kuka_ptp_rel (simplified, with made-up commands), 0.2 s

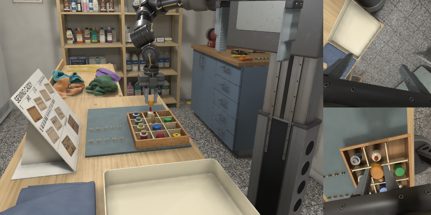R joints 64 79 -104 130 -60 -29 67, 258 -440 119, 1 -1 -100, -92 39 -1, 29. L joints 127 27 -119 98 -75 30 156, 538 245 446, 0 0 -100, 0 100 0, 110. Torso joints 877. Base. Camera 928 524 505, -57 -75 -34, -80 60 1

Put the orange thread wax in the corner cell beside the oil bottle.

R: PTP_REL {A1 -6.11, A2 1.51, A3 -2.32, A4 1.89, A5 7.36, A6 -5.63, A7 -2.92}
R: GRIP(0.2)
L: PTP_REL {A1 -0.01, A2 -0.05, A3 0.00, A4 -0.05, A5 0.00, A6 0.01, A7 0.00}
